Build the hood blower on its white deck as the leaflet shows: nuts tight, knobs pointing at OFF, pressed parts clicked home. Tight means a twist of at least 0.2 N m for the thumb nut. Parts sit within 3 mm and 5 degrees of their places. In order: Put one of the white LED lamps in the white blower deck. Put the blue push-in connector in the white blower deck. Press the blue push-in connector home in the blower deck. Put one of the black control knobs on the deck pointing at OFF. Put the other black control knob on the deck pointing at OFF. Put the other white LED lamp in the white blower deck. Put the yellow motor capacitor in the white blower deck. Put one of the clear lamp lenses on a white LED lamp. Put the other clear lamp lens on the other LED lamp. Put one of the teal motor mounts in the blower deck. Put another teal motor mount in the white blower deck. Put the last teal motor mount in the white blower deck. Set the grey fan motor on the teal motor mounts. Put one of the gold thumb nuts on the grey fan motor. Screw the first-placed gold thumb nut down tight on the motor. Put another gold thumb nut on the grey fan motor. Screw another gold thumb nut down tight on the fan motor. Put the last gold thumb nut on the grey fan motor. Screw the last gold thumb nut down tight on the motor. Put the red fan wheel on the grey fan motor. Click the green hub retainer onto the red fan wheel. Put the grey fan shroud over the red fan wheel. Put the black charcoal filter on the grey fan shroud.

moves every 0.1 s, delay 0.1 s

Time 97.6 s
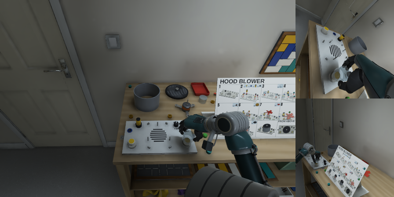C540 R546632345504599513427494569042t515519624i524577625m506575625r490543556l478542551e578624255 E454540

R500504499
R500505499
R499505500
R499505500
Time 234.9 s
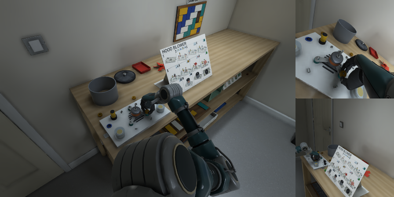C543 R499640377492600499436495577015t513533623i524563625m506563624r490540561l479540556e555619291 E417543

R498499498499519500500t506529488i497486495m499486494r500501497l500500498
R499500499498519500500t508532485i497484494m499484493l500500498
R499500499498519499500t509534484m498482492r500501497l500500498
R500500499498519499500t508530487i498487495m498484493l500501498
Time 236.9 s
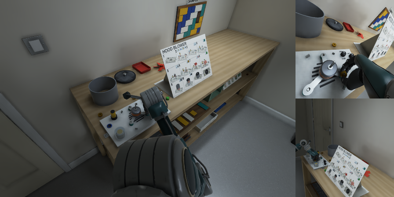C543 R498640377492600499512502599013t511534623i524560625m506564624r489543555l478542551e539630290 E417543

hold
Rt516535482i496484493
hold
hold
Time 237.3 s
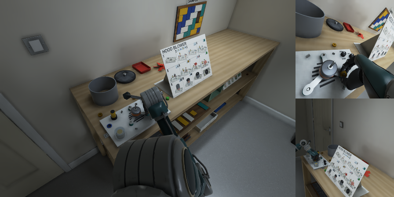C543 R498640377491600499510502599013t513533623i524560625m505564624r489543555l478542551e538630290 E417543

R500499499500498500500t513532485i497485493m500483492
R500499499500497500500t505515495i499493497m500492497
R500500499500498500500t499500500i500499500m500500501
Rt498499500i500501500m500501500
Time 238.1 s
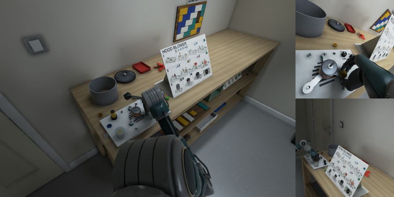C543 R498640377491600499507502600020t513530623i524564625m505567624r489543555l478542551e539630290 E417543

Ri500506500l500499503
Rt502496501m501501501r500498507l501498505
Ri500501500m500498500r500500504l500499503
R499491499501498500500r500500502l500500502
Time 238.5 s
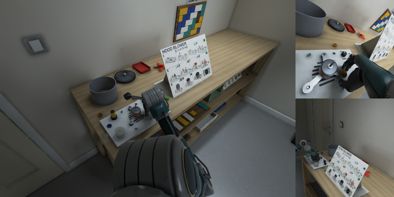C543 R498640377491600499507502600031t514524624i524570625m506572625r490541560l478540554e539630290 E417543

R499477499500495500500r500500502l500500502
R500467499500491499500t500499500i500501500m500501500
R500465499501486499500r500500502
R496469499501482499500r500500502l501500501
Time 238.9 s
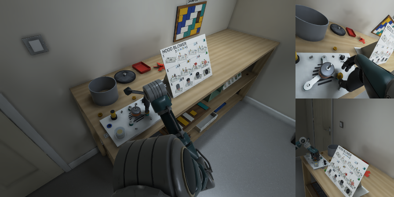C543 R498630377492600499497501600031t515523624i524570625m506570625r490541564l478540558e541628294 E417543

R488473499500481499500l501500501
R481480500500481499500
R475487500501481499500r500499501l500500501
R473492500501481500500l500499501
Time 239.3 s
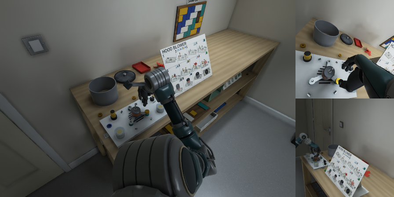C543 R493620377494600497470501595033t515523624i524571625m506571625r490541565l479540559e544622303 E417543

R472496500501481500500
R473498500501481500500
R473498500501482500500
R474499500501482500500
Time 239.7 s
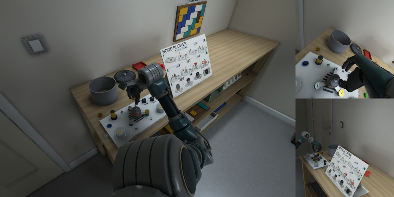C543 R482619377495600497444500583033t515523624i524571625m506571625r490540566l478539560e543620310 E417543

R474499500501481500500
R474499500501481500500
R474499500501481500500
R475500499501482500500
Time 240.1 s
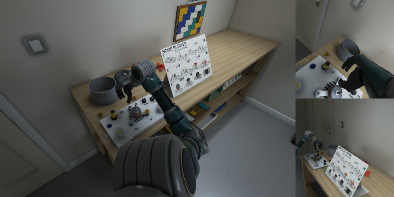C543 R471618378496600497424499565033t515523624i524571625m506571625r490540566l478539560e540617316 E417543

R475500499501482500500
R474499500501481500500
R474499500501481501500
R475500500501482501500
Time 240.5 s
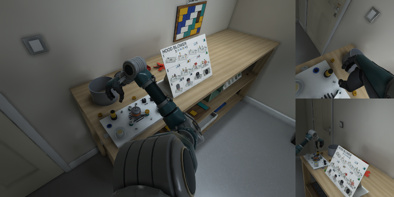C543 R460618378498600497409499541033t515523624i524571625m506571625r490540566l478539560e536613323 E417543

R475500499502482501500
R474501499502481501500
R474503499501481501500
R474506500501481500500
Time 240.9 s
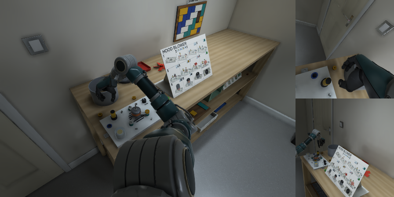C543 R449619378497600498401497515033t515523624i524571625m506571625r490540566l478539560e531609330 E417543

R474508500501481500500
R476512500501482501500
R479518500501482501500
R485523499501482501500
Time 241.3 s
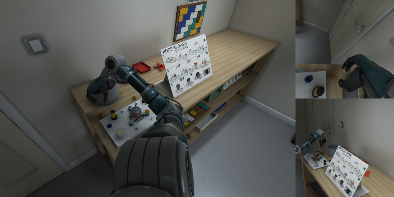C543 R438624378497600499401497487033t515523624i524571625m506571625r490540566l478539560e524604337 E417543

R491526499500482501500
R496525499500485501500
R499520499501488501500
R500513499501493501500
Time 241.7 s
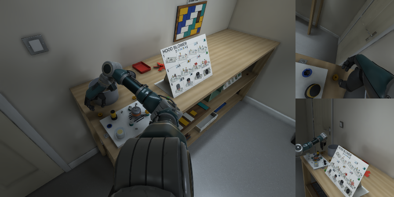C543 R435635378497600498407496464033t515523624i524571625m506571625r490540566l478539560e518603339 E417543

R501505498500497501500
hold
R501499499500500500500
hold
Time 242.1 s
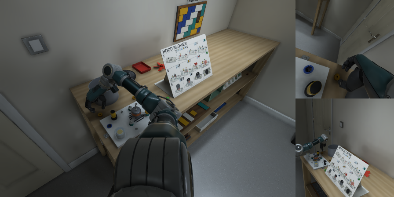C543 R435637378496600498409495459033t515523624i524571625m506571625r490540566l478539560e517603339 E417543

hold
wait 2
R502498498
R503498498
hold
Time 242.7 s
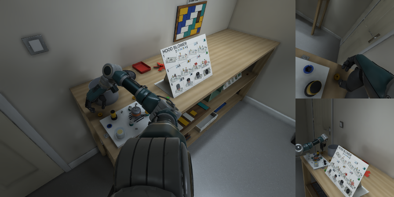C543 R435637378496600498409496459033t515523624i524571625m506571625r490540566l478539560e517603339 E417543

hold
hold
R500510499
R499519500
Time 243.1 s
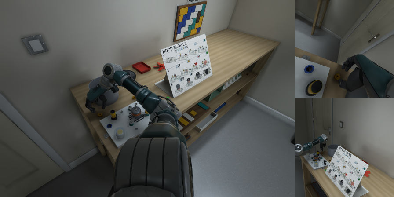C543 R435637378496600498409496459033t515523624i524571625m506571625r490540566l478539560e518603339 E417543

R499521499
R500517499
R501513499
R501509499
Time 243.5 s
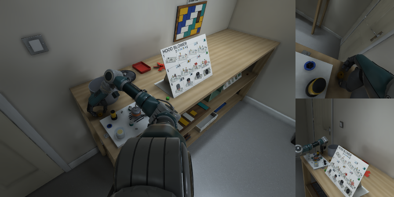C543 R435646378496600498409496459033t515523624i524571625m506571625r490540566l478539560e517606337 E417543

hold
R501501499
hold
Rt500506500i500496500m500495500
Rt500511500i500490500m500489500
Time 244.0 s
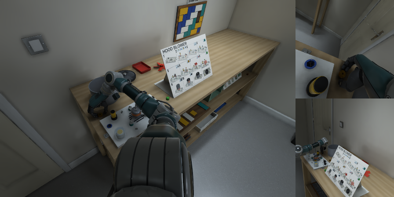C543 R435648378496600498409496459032t515523624i524571625m506571625r490540566l478539560e516607337 E417543

Rt500511500i500489500m500489500
Rt500503499i499499500m500499500
Rt501506498i499499499m500500499r500500498l501501498
Rt502512496i499496498m500498498r500500497
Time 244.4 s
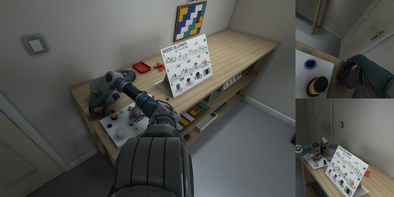C543 R435648378496600498409496459018t514530625i524565626m506563625r490540566l478539560e516607337 E417543

Rt502512496i499494498m500495498l501501497
Rt501512497i499492498m500494498r500500497
Rt501509497i499493498m500496498r500500497l500500498
Rt501507499i499494499m500497499r500500497l500500498
